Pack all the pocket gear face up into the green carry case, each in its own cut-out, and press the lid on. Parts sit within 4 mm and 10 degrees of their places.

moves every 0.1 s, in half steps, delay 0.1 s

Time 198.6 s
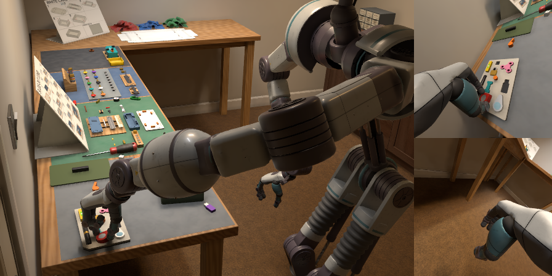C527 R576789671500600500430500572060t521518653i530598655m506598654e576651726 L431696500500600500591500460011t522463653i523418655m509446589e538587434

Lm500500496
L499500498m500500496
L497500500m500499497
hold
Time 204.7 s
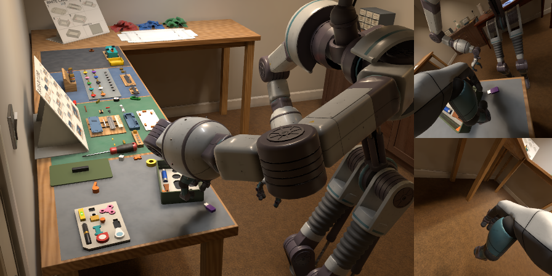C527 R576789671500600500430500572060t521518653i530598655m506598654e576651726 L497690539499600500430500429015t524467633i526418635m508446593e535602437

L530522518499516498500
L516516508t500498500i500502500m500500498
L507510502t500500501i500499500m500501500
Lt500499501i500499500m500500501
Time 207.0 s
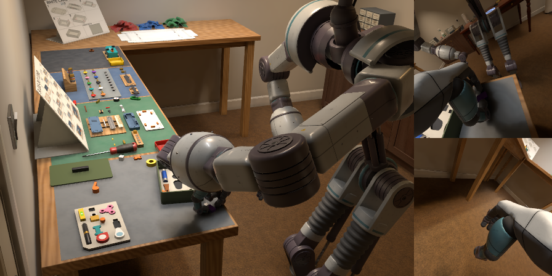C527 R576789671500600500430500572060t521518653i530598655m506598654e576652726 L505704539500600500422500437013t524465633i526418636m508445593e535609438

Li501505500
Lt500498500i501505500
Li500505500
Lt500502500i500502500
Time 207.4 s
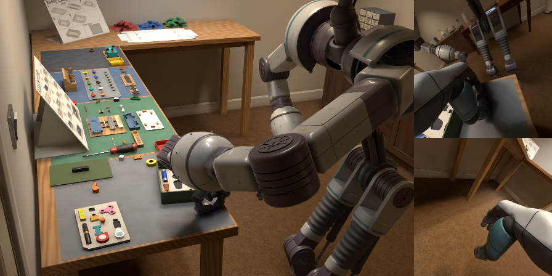C527 R576789671500600500430500572060t521518653i530598655m506598654e576652726 L505704539500600500422500437006t524461633i527424635m508445593e535609438

Lt500500499i500501499m500500499
Lt500497498i500502498m500501496
hold
Lt501495499i501504499m500500496
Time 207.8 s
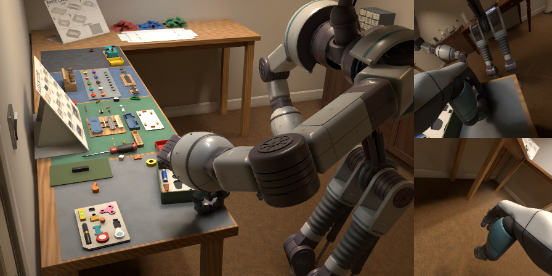C527 R576789671500600500430500572060t521518653i530598655m506598654e576652726 L505704539500600500422500437005t524461633i527426635m508446591e535609438

Lm500500496
Lm500500496
Lt500496499m500500496
Lm500500496
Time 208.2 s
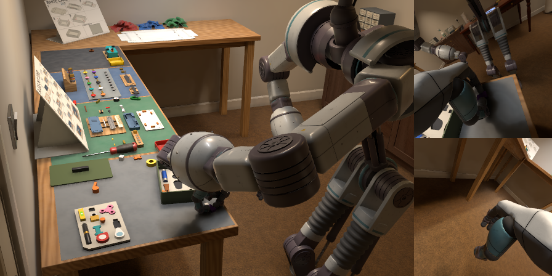C527 R576789671500600500430500572060t521518653i530598655m506598654e576652726 L505704539500600500422500437003t524460633i527427635m509446586e535609438

Lm500500496
hold
L500498500i500504498m500499497
L500480500
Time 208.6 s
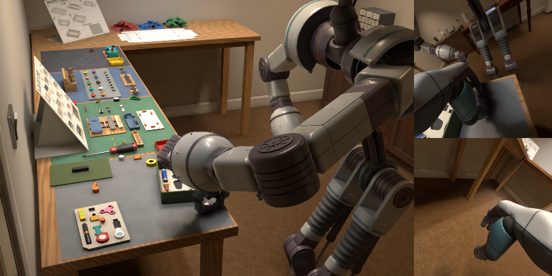C527 R576789671500600500430500572060t521518653i530598655m506598654e576652726 L505704539500600500422500437003t524460633i527427635m509446581e535609438

L500460500
L490438497500502500500e500464493
L474430492500504500500e494458499
L440444482500508500500e484470512
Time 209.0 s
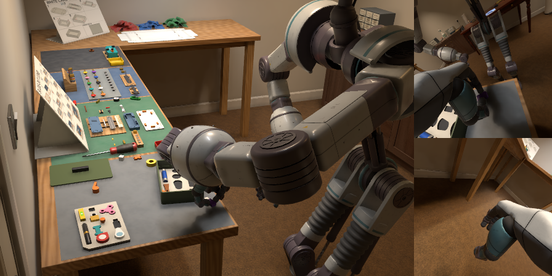C527 R576789671500600500430500572060t521518653i530598655m506598654e576652726 L504695538500600500422500438004t524460633i527427635m509445579e535603437

L408474473499512498500e471488528
L392496465500514497500e462500540
L387498464500514500500e459500545
L390500464498514501500e458502551
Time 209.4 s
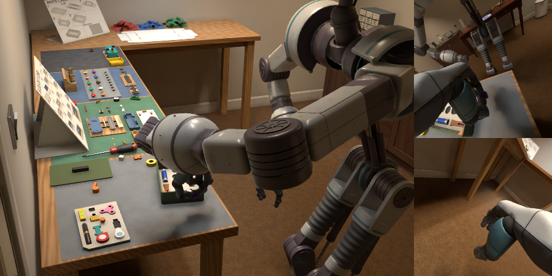C527 R576789671500600500430500572060t521518653i530598655m506598654e576652726 L486689533501600501417501445004t524460633i527427635m509445579e529601444

L392502465498516501500e455504557
L390500464498516501500e454502563
L390502464498516501500e452504570
L391502466497514502500e451504575
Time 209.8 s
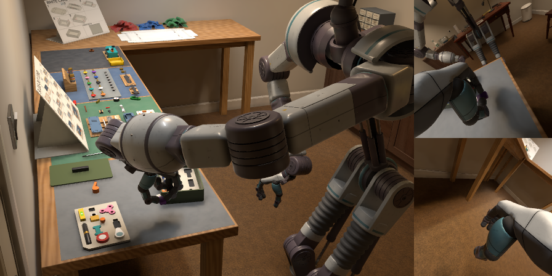C527 R576789671500600500430500572060t521518653i530598655m506598654e576652726 L463689525501600501411501454004t524460633i527427635m509445579e519603457

L394502466497514502500e453506584
L409512470497512502500e457514583
L425522475497510502500e465518578
L451528484
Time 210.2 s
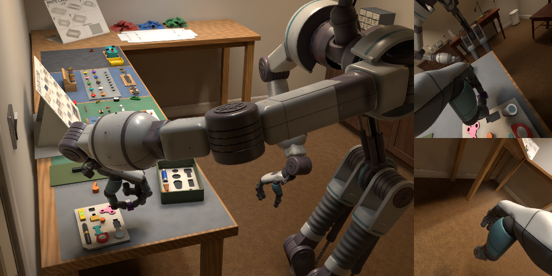C527 R576789671500600500430500572060t521518653i530598655m506598654e576651726 L443690519501600501407502462004t524460633i527427635m509445579e511605473

L474526492
L489516495
L496510498
hold
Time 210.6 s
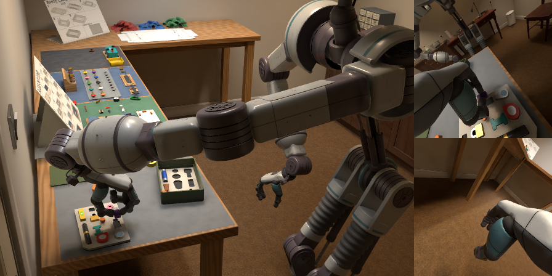C527 R576789671500600500430500572060t521518653i530598655m506598654e576652726 L438695517501600501407501464004t524460633i527427635m509445579e509608478

hold
L500502500
hold
L500504500
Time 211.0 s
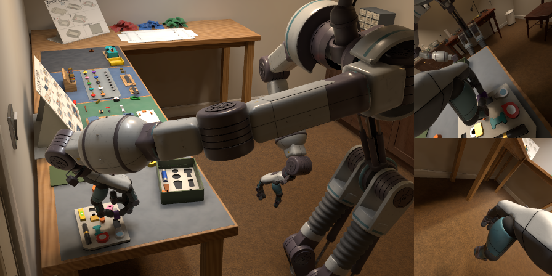C527 R576789671500600500430500572060t521518653i530598655m506598654e576652726 L437695517500600500407500464004t524460633i527427635m509445579e509608478

L500516500500498500500
L498528501500496500500
L498532501
L500528503
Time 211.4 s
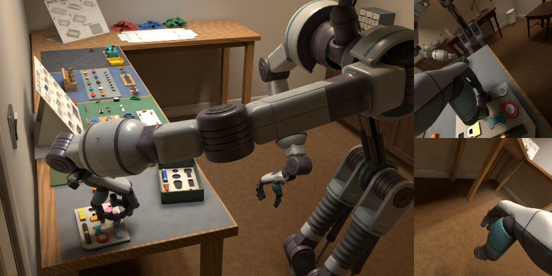C527 R576789671500600500430500572060t521518653i530598655m506598654e576652726 L437699517500600500407500462004t524460633i527427635m509445579e509611480

L501520502
L502514499
hold
L500504500
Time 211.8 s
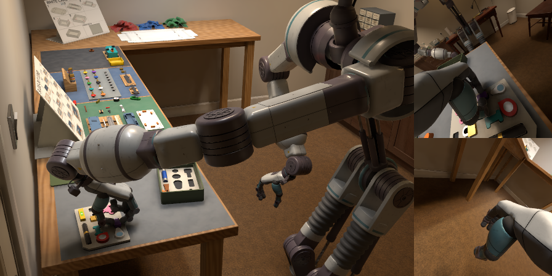C527 R576789671500600500430500572060t521518653i530598655m506598654e576651726 L437703517500600500408500462004t524460633i527427635m509445579e509613481

L500504500
hold
hold
L499500498
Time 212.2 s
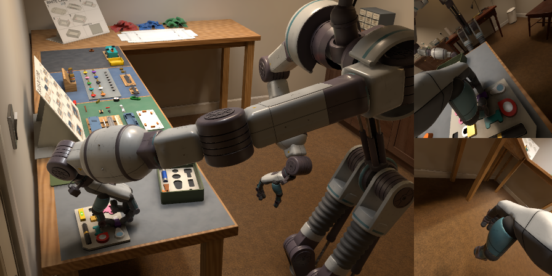C527 R576789671500600500430500572060t521518653i530598655m506598654e576652726 L437703517500600500408500462004t524460633i527427635m509445579e509613481

L499498498
L499498498500496500500
hold
L502500499501496502500
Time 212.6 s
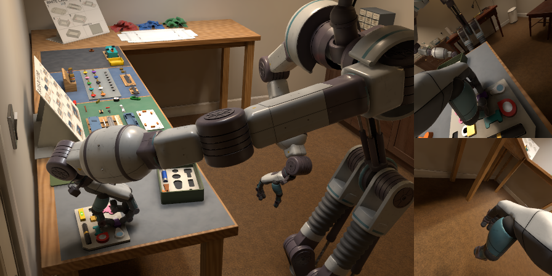C527 R576789671500600500430500572060t521518653i530598655m506598654e576652726 L437703517500600500408500461004t524460633i527427635m509445579e509613481

L500500500e500492497
L500502500500500500500e498494504
L498502501
hold
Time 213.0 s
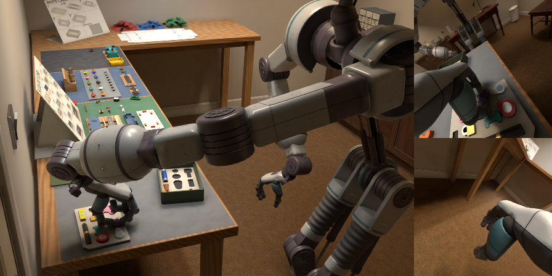C527 R576789671500600500430500572060t521518653i530598655m506598654e576651726 L437703517500600500408500460004t524460633i527427635m509445579e509613480

hold
hold
hold
Lt500498499i500502500
Lt501500500i500501500
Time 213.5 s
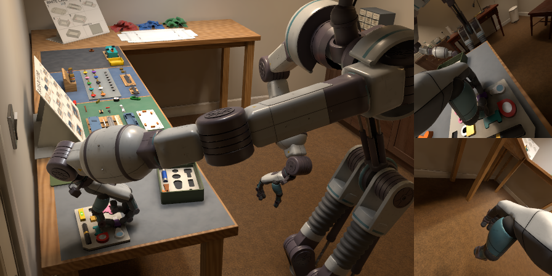C527 R576789671500600500430500572060t521518653i530598655m506598654e576651726 L437703517500600500408500460004t524460633i527427635m509445579e509612480

Lt500501500i500499500
Lt500501500
Lt500501500i500498500
Lt500502500i500498500
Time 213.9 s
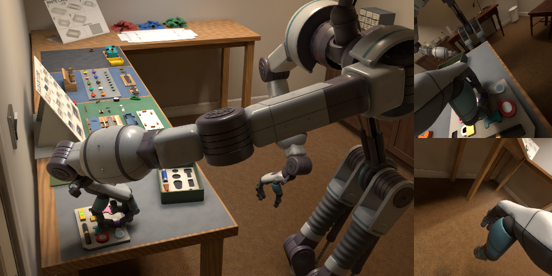C527 R576789671500600500430500572060t521518653i530598655m506598654e576651726 L437703517500600500408500460006t524461633i527426634m509445579e509612480

Lt500504500i499495500
Lt500504500i499495500
Lt500502500
hold
Lt500499500
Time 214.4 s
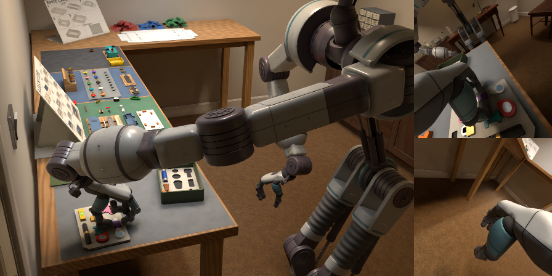C527 R576789671500600500430500572060t521518653i530598655m506598654e576651726 L437703517500600500408500460011t524464633i526421634m509445579e509612480

Li500499501
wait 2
L500482500i499500501
L502462499500498500500
L504438495500488500500m500501504
L509436489500476500500t500499500m500501514e515462447
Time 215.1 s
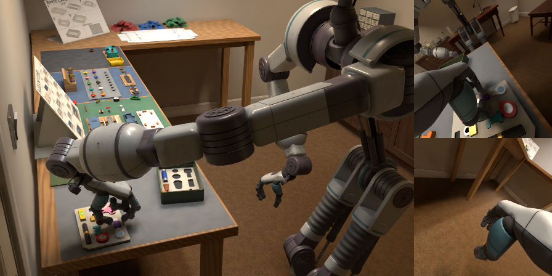C527 R576789671500600500430500572060t521518653i530598655m506598654e576651726 L437698517500600500409500459011t524464633i526421635m509445580e510609476

L513456478500456500500m500500509e530472426
L518482470503440500500t500499500m500499508e544490411
L521502465503432500500e555502403
L520502463503430500500e562500402
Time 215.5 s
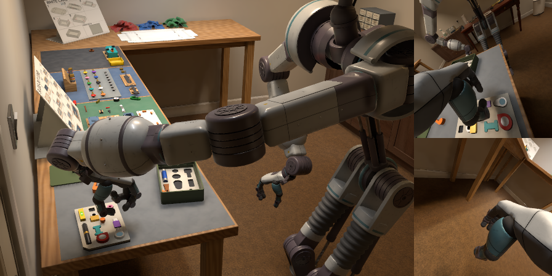C527 R576789671500600500430500572060t521518653i530598655m506598654e576651726 L440690512500600499427499431010t524463633i526421636m509445591e518605460

L522502466503430500500m500500501e566500404
L521500467503430500500e570496406
L522502466503430500500e574494411
L521504465504432502500e577490416
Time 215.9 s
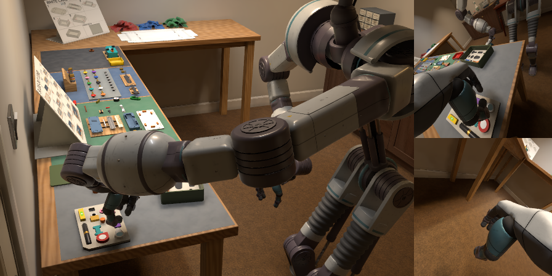C527 R576789671500600500430500572060t521518653i530598655m506598654e576652726 L444690505501600499469499405009t524463633i526421636m509445593e531604441

L520500466502432503500
L521502467501434502500
L519500471501442502500
L515500477502452503500e553478457
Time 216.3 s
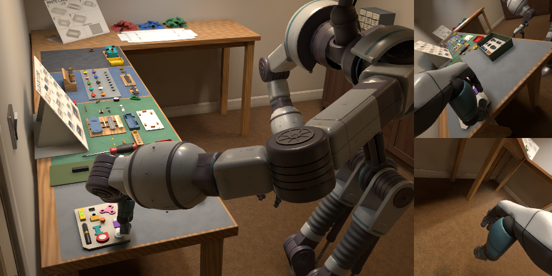C527 R576789671500600500430500572060t521518653i530598655m506598654e576651726 L448690499501600499516499401009t524463633i526421636m509446593e546600428

L511502485501464502500
L506502488501476502500
L504502495
L502502496500496500500
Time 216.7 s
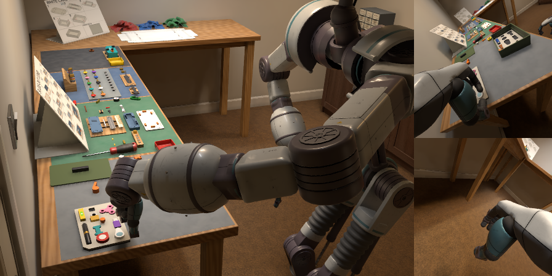C527 R576789671500600500430500572060t521518653i530598655m506598654e576651726 L450690496500600500537500407009t524463633i526421636m509446593e551597424

hold
hold
hold
hold
B501498498
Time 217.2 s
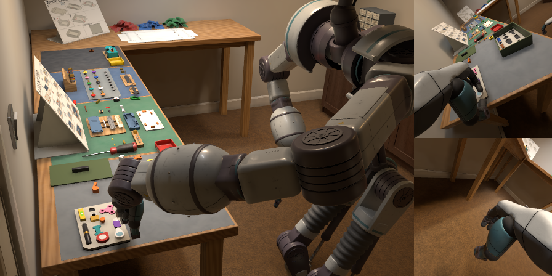C527 R576789671500600500430500572060t521518653i530598655m506598654e576651726 L451690495500600500539500408009t524463633i526421636m509446593e551597423

B502495496
L498500501 B502491493
B503488491
L500500503500500500500 B504486488
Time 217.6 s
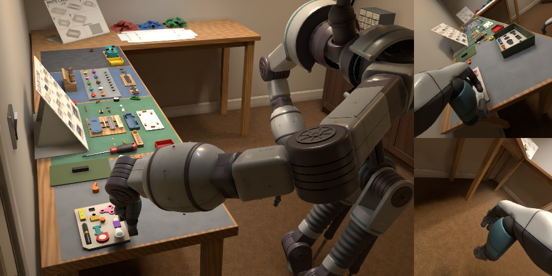C527 R576789675500600500431500573060t521518653i530598655m506598654e577651730 L448690501500600500537500407009t524463633i526421636m509446593e547597427

B505483486
B505481484
B506478483
B507476481
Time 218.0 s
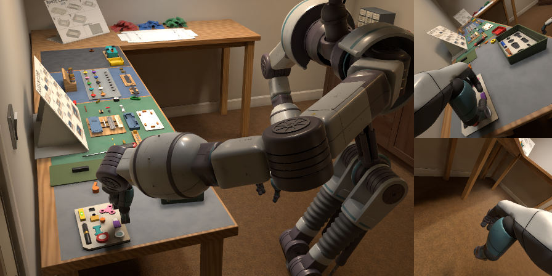C527 R576789683500600500435500576060t521518653i530598655m506598654e580651738 L440690515500600500533500406009t524463633i526421636m509446593e537597438

B507473478
B507471476
B508469475
B509467474
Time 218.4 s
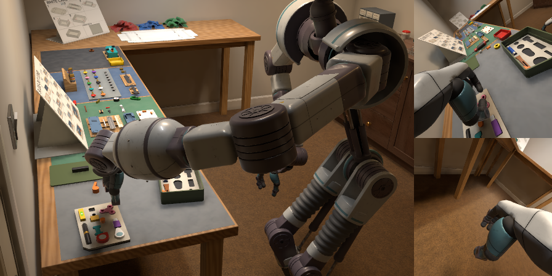C527 R578789697500600500440500580060t521518653i530598655m506598654e585651751 L431690538500600500527500404009t524463633i526421636m509446593e522597454

B509465472
L498500501 B510464470
B510463469
B510461468
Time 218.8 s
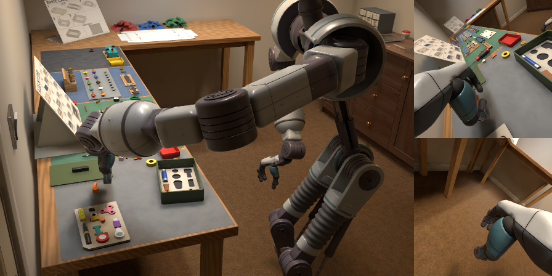C527 R581789713500600500447500585060t521518653i530598655m506598654e593651767 L421690568500600500518500402009t524463633i526421636m509446593e504597476

B510460468
B511459467
B511458467
B511458466
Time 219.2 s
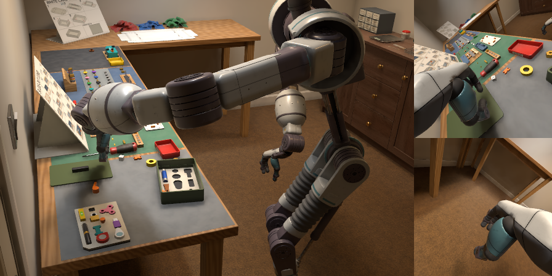C527 R585789729500600500454500589060t521518653i530598655m506598654e600651780 L414690598500600500510500401009t524463633i526421636m509446593e491597496

B511458466
B511458466
B510458466
B510459466
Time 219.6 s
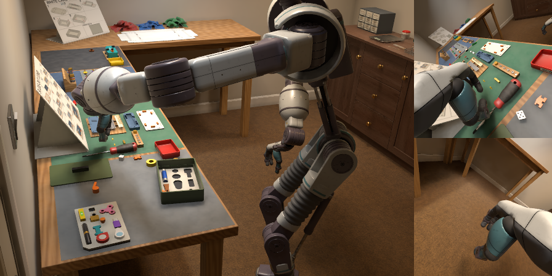C527 R593789750500600500464500593060t521518653i530598655m506598654e615651801 L408690639500600500499500400009t524463633i526421636m509446593e472597533

B510459467
B511460468
B511461468
B510462469
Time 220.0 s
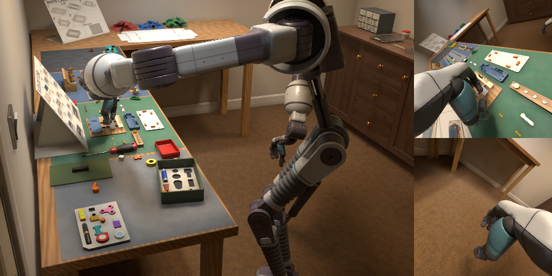C527 R600789765500600500472500596060t521518653i530598655m506598654e625651812 L407690669500600500491500400009t524463633i526421636m509446593e463597555

B509463470
B509464472
B509466473
B509469474
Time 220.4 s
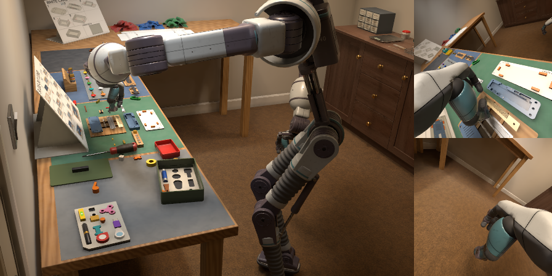C527 R610789782500600500481500598060t521518653i530598655m506598654e641651827 L409690705500600500481500402009t524463633i526421636m509446593e453597589

B508471476
B507473478
B506475480
B506477481
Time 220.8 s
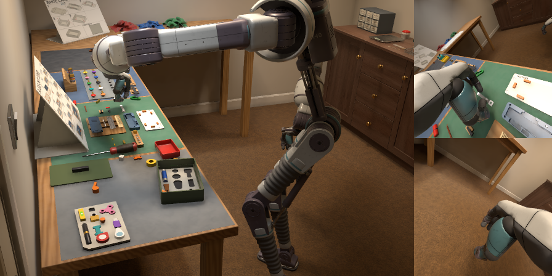C527 R618789792500600500488500599060t521518653i530598655m506598654e652651835 L412690728500600500475500403009t524463633i526421636m509446593e448597610

B506480483
B505482486
B504485488
B503488490
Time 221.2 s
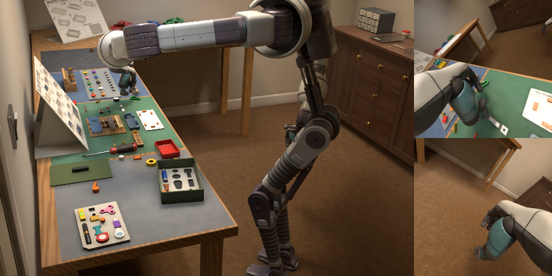C527 R623789798500600500492500600060t521518653i530598655m506598654e658651840 L414690743500600500471500404009t524463633i526421636m509446593e446597622

B503491492
B502494495
hold
hold
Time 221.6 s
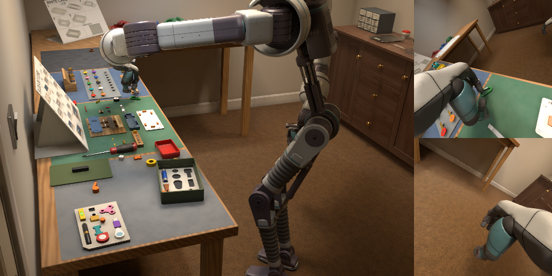C527 R626789801500600500494500600060t521518653i530598655m506598654e662651842 L416690750500600500469500405009t524463633i526421636m509445593e445597630

hold
hold
hold
hold
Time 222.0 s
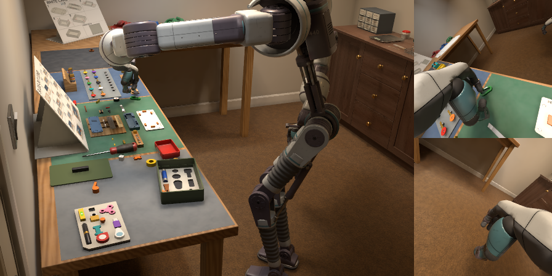C527 R626789801500600500494500600060t521518653i530598655m506598654e662651842 L416690750500600500469500405009t524463633i526421636m509446593e445597629

hold
hold
hold
L478500487500486500500
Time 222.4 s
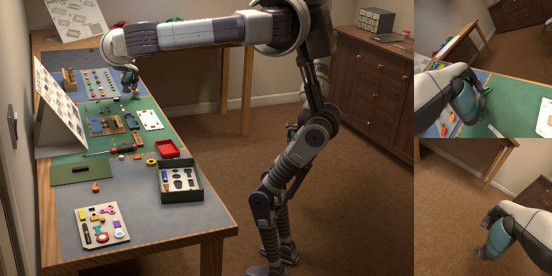C527 R626789801500600500494500600060t521518653i530598655m506598654e662651842 L416690750500600500469500405009t524463633i526421636m509446593e445597629

L451498477500470500500
L426498473501454502500
L409498477501442502500e501472492
L394498481501432502500e498460504
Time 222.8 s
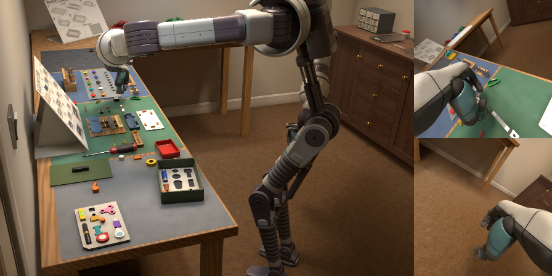C527 R626789801500600500494500600060t521518653i530598655m506598654e662651842 L402690745500600500499500400009t524463633i526421636m509445593e446595626

L385498482501428502500e494450522
L388500483501428502500e490446534
L388496483500430503500e491440546
L393496482501432504500e490446557
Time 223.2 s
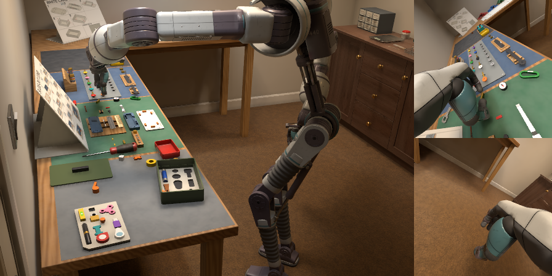C527 R626789801500600500494500600060t521518653i530598655m506598654e662652842 L379691742502600500548499412009t524463633i526421636m509445593e444585633

L394492483501432504500e491474551
L394498483500430503500e492514540
L387502481498428504500e491544541
L387500484499430506500e491540556
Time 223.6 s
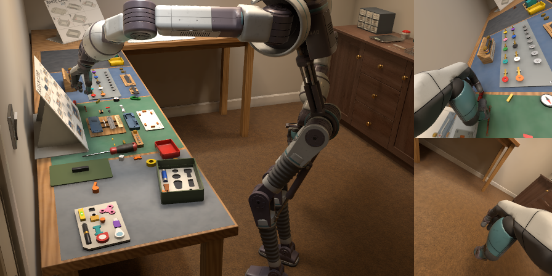C527 R626789801500600500494500600060t521518653i530598655m506598654e662652842 L357690738502600500584499445009t524463633i526421636m509445593e443586642

L395506485499436506500e491532573
L416510490498452504500e494526574
L445520493498472504500
L469520495500488503500
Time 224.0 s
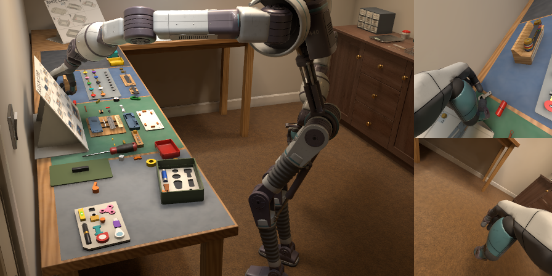C527 R626789801500600500494500600060t521518653i530598655m506598654e662651842 L341692735501600500597499476009t524463633i526421636m509445593e441591652

L486514498500496503500
hold
hold
L500502500
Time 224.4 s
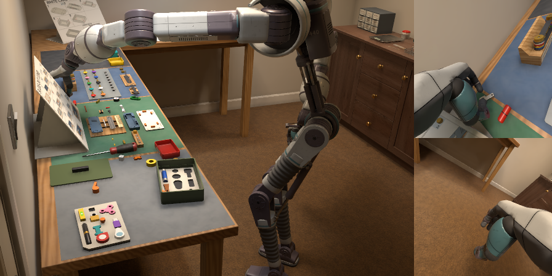C527 R625789801500600500494500600060t521518653i530598655m506598654e662651842 L338694735500600500598500479009t524463633i526421636m509446593e441594657

hold
hold
hold
L492516503500498500500
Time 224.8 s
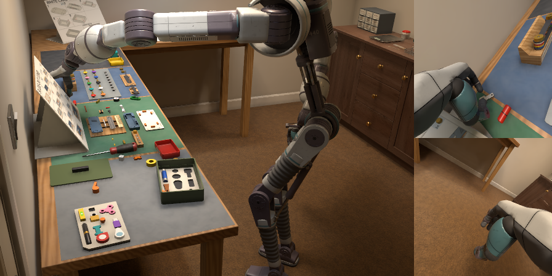C527 R626789801500600500494500600060t521518653i530598655m506598654e662652842 L338695735500600500598500479009t524463633i526421636m509445593e441595657

L486534508500494500500
L487546509
L490542507
L496530501
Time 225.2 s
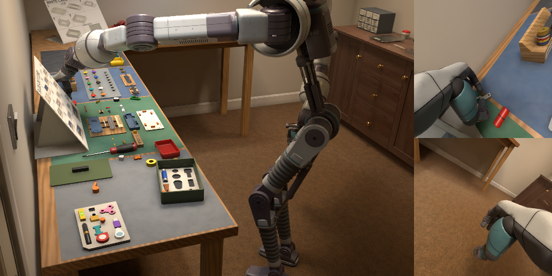C527 R625789801500600500494500600060t521518653i530598655m506598654e662652842 L335702736500600500598500482009t524463633i526421636m509445593e442601663

L502520499
L500508500
L500506500
hold
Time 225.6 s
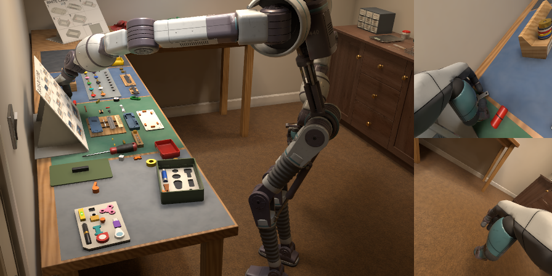C527 R626789801500600500494500600060t521518653i530598655m506598654e662651842 L335705736500600500598500482009t524463633i526421636m509446593e442603663

L500502500
hold
hold
L500502500
Le500496507
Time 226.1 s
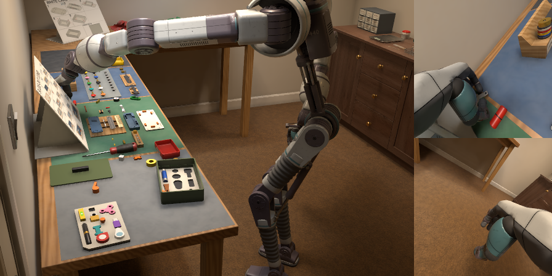C527 R626789801500600500494500600060t521518653i530598655m506598654e662651842 L335705736500600500598500482009t524463633i526421636m509446593e442604664

L500504500
hold
hold
hold
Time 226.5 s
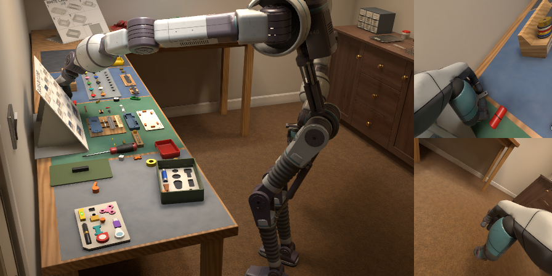C527 R626789801500600500494500600060t521518653i530598655m506598654e662651842 L335706736500600500598500482009t524463633i526421635m509446593e442603664

L500502500
L500504500
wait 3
L500502500i500499500
L500500500
L499498498
L496498498
hold
hold
